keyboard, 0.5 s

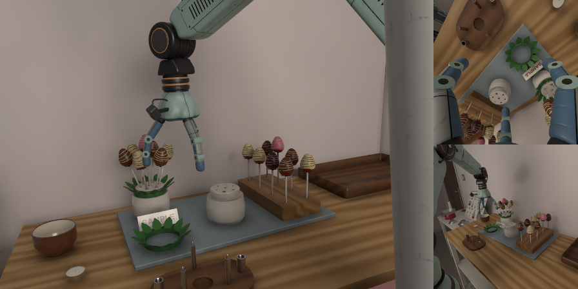R -88 186 706, 0 100 0, -58 0 81, 137, tips 0 -77 147, 66 38 147, -66 38 147. Base. Camera 415, -1 22 98, 100 5 0

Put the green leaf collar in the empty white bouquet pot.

> a48 f110 w17 e19 x1
